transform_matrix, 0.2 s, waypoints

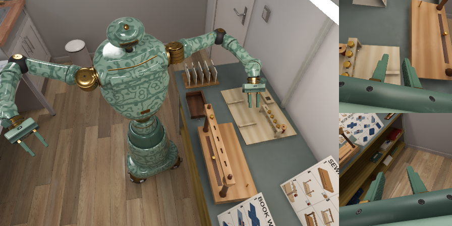R 363 -495 393, 77 36 -53, 42 -91 0, 46. L 426 548 204, 66 -26 -71, -37 -93 -1, 30. Base. Camera 995 -154 1173, -58 21 -79, 39 92 -4
right matrix: 0.483 0.422 0.767 0.363 0.222 -0.907 0.359 -0.495 0.847 -0.003 -0.531 0.393; gripper: 0.046
left matrix: 0.658 -0.369 0.657 0.426 -0.266 -0.930 -0.256 0.548 0.705 -0.006 -0.709 0.204; gripper: 0.030
base: 0.000 0.000 0.000

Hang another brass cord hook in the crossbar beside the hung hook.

right matrix: 0.483 0.421 0.767 0.363 0.222 -0.907 0.358 -0.495 0.847 -0.003 -0.532 0.393
left matrix: 0.657 -0.332 0.677 0.426 -0.239 -0.943 -0.231 0.597 0.715 -0.010 -0.699 0.183
